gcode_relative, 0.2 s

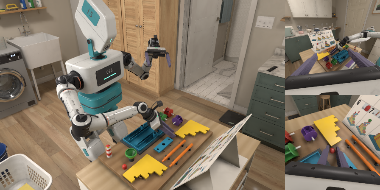R 571 20 45, 51 44 -74, 66 -75 0, 28. L 320 280 317, 64 -72 -28, -72 -68 14, 128. Camera 987 -792 832, -52 69 -51, 81 59 -3

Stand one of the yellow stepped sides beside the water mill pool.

T1 G91 G1 X0.0 Y0.0 Z0.0 A0.0 B0.0 C0.0 S33.6
